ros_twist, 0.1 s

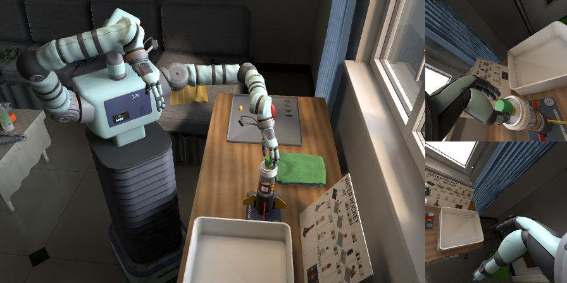R 405 -10 644, 0 0 -100, 100 0 0, 81, tips 13 -10 103, 18 89 104, 3 90 105. L 536 356 320, 0 0 -100, -99 12 0, 35, tips 12 -16 105, 18 -63 106, 4 -65 106. Base. Camera 1295 -353 1242, -66 40 -63, 54 84 -2

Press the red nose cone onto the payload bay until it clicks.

right_twist: {linear: {x: 0.000, y: 0.000, z: 0.000}, angular: {x: 0.00, y: 0.00, z: 0.00}}
right_gripper: {position: 0.081}
right_thumb: {thumb_x: 0.000, thumb_y: 0.000, thumb_z: 0.000}
right_index: {index_x: 0.000, index_y: 0.000, index_z: 0.000}
right_middle: {middle_x: 0.000, middle_y: 0.000, middle_z: 0.000}
left_twist: {linear: {x: -0.001, y: -0.001, z: 0.013}, angular: {x: 0.00, y: 0.00, z: 0.00}}
left_gripper: {position: 0.040}
left_thumb: {thumb_x: 0.000, thumb_y: 0.000, thumb_z: 0.000}
left_index: {index_x: 0.000, index_y: 0.000, index_z: 0.000}
left_middle: {middle_x: 0.000, middle_y: 0.000, middle_z: 0.000}
cmd_vel: {linear: {x: 0.000, y: 0.000}, angular: {z: 0.00}}
